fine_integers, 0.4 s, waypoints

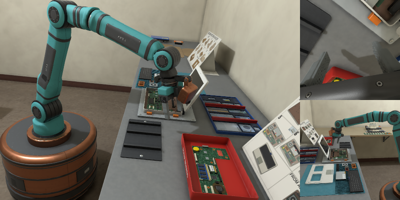R 652 545 54, 17 20 -97, -50 86 9, 78. Camera 1367 155 478, -84 33 -43, 32 94 9
65201,54536,5406,-7422,28261,2185,7834

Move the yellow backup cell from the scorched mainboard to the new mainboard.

78348,55910,5446,-13633,24456,3173,7834
